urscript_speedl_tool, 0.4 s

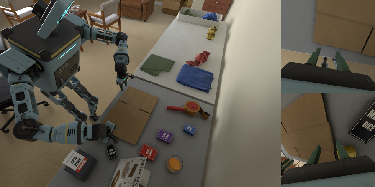R -152 857 363, 19 91 36, -39 40 -83, 50. L -113 866 763, 7 100 -4, -45 0 -90, 51. Base. Camera 905, 2 78 63, 100 -3 0

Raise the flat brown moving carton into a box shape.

speedl(in_tool([-0.003, 0.024, 0.056, 0.00, 0.00, 0.00]), a=5) # right
rq_move(140) # right
speedl(in_tool([-0.013, -0.009, 0.065, 0.00, 0.00, 0.00]), a=5) # left
rq_move(138) # left
set_base([0.000, 0.000, 0.000])
